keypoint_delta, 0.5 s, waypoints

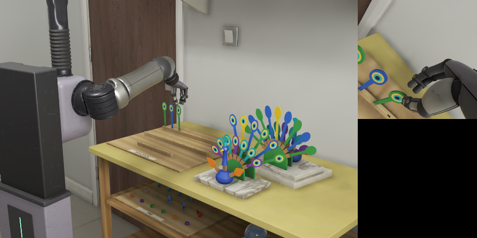R -2 503 2055, 1 100 1, 73 -2 69, 14, tips 13 26 104, 20 53 106, 6 53 105, -9 34 55. Base. Camera 660, 0 27 96, 100 1 0

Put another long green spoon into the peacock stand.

R499531503510499505494499491t499505500i500492500m500493500r500500500 B500500500
